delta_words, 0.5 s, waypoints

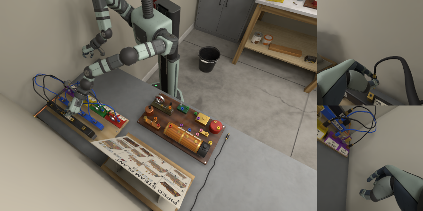R -547 837 929, -32 93 17, -93 -26 -27, 14, tips 12 21 105, 13 58 105, 6 36 62, -8 34 56. L -549 793 443, -80 58 -17, -21 0 98, 2, tips 16 -30 104, 13 -51 106, 6 -38 53, -8 -37 46. Base. Camera 994, -4 86 52, 100 5 0

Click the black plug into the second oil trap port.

R right 0t500500500i500500500m500501500r500499500 L right 2 down 28 tipnear 7 tipright 3 close 2t500483493i503518493m500500500r500500500 B500500500
